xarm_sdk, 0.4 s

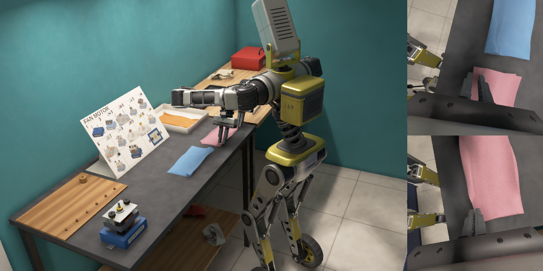R 334 -23 18, -11 40 -91, 94 35 4, 3. L 271 164 19, -12 40 -91, 94 35 3, 14. Base. Camera -991 1304 970, 68 -56 -47, -66 -75 -7
right.set_servo_cartesian([333.6, -22.8, 17.6, 177.7, -24.5, 111.5])
right.set_gripper_position(20)
left.set_servo_cartesian([270.6, 164.0, 18.9, 178.1, -24.9, 111.5])
left.set_gripper_position(107)
base.move(0.0, 0.0, 0.0)

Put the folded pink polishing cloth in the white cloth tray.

right.set_servo_cartesian([333.6, -22.8, 17.3, 177.7, -24.5, 111.5])
right.set_gripper_position(41)
left.set_servo_cartesian([265.4, 162.2, 17.7, 178.1, -24.8, 111.5])
left.set_gripper_position(0)
